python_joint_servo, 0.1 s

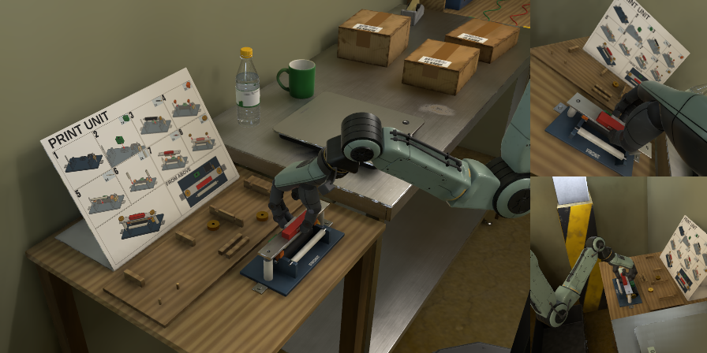R joints 3 5 117 -25 -94 38, 557 -98 47, 0 1 -100, 66 -75 0, 24, tips 20 36 148, 31 78 149, 9 79 149, -13 51 68. Torso joints 718. Base. Camera 815 840 813, -17 -81 -56, -98 22 -2
arm.servo_j([0.053, 0.083, 2.042, -0.439, -1.634, 0.655])
arm.gripper.move(0.024)
arm.move_thumb(0.020, 0.036, 0.148)
arm.move_index(0.031, 0.078, 0.149)
arm.move_middle(0.009, 0.079, 0.149)
arm.move_ring(-0.013, 0.051, 0.068)
torso.move(0.718)
base.move(0.000, 0.000, 0.000)

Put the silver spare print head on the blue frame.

arm.servo_j([0.052, 0.079, 2.035, -0.439, -1.624, 0.661])
arm.gripper.move(0.009)
arm.move_thumb(0.022, 0.056, 0.141)
arm.move_index(0.029, 0.068, 0.146)
arm.move_middle(0.008, 0.067, 0.145)
